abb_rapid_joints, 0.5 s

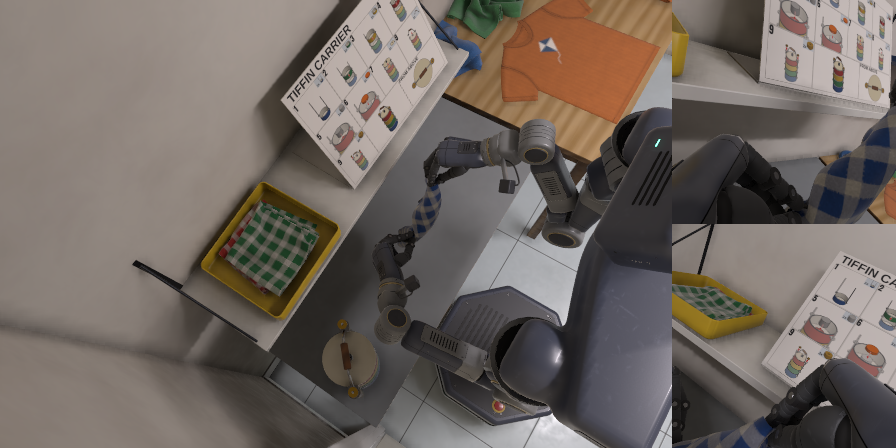R joints -37 11 28 139 12 -92 3, 401 -72 436, 26 32 -91, 91 23 34, 0, tips 15 43 126, 25 53 126, 8 53 126, -10 43 56, -22 42 51. L joints 1 -7 7 107 66 -72 -6, 401 44 317, -10 -86 -50, -98 18 -12, 0, tips 15 -37 125, 24 -49 125, 3 -47 124, -11 -43 56, -22 -42 51. Torso joints 794. Base. Camera 206 372 1484, 29 -21 -93, -82 -56 -13
T_ROB_R: MoveAbsJ [-36.9,10.8,27.5,139.0,12.2,-92.2,2.5], vmax, fine, tool0;
T_ROB_R: g_MoveTo 0.0;
T_ROB_R: Set_thumb [14.9,42.7,125.6];
T_ROB_R: Set_index [25.0,52.6,126.3];
T_ROB_R: Set_middle [7.8,53.3,126.4];
T_ROB_R: Set_ring [-10.0,43.2,55.7];
T_ROB_R: Set_little [-21.8,41.9,50.7];
T_ROB_L: MoveAbsJ [1.4,-6.8,7.5,107.5,66.5,-71.7,-6.2], vmax, fine, tool0;
T_ROB_L: g_MoveTo 0.0;
T_ROB_L: Set_thumb [14.5,-36.8,124.6];
T_ROB_L: Set_index [23.7,-49.2,125.4];
T_ROB_L: Set_middle [3.0,-47.2,123.8];
T_ROB_L: Set_ring [-10.5,-42.8,55.7];
T_ROB_L: Set_little [-21.9,-41.6,50.9];
Set_torso [794.4];
Set_base [0.0,0.0,0.0];

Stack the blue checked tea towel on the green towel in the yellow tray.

T_ROB_R: MoveAbsJ [-42.8,13.8,26.2,137.8,2.7,-94.2,3.6], vmax, fine, tool0;
T_ROB_R: Set_thumb [17.6,67.5,116.1];
T_ROB_R: Set_index [21.1,40.8,121.8];
T_ROB_R: Set_middle [5.3,42.5,120.5];
T_ROB_R: Set_ring [-10.1,43.5,55.6];
T_ROB_R: Set_little [-21.1,41.1,51.3];
T_ROB_L: MoveAbsJ [2.1,-6.4,8.0,99.6,73.4,-72.6,-10.2], vmax, fine, tool0;
T_ROB_L: Set_thumb [17.2,-60.0,114.9];
T_ROB_L: Set_index [20.2,-38.9,120.9];
T_ROB_L: Set_middle [4.8,-39.5,119.4];
T_ROB_L: Set_ring [-10.7,-43.1,55.3];
T_ROB_L: Set_little [-21.5,-41.5,50.9];
Set_base [0.0,0.1,0.0];
